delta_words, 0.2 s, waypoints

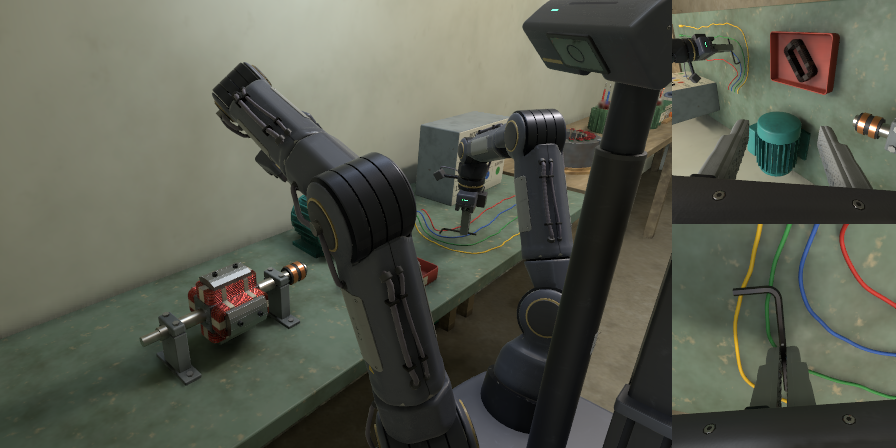R 356 553 1197, 0 100 0, 42 0 91, 4. L -33 277 832, 45 73 52, -56 68 -46, 60. Base. Camera 599, 0 41 91, 100 -1 0

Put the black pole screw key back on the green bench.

R left 1 down 5 near 1 tipaway 0 close 4 L near 1 tipaway 0 B500500500
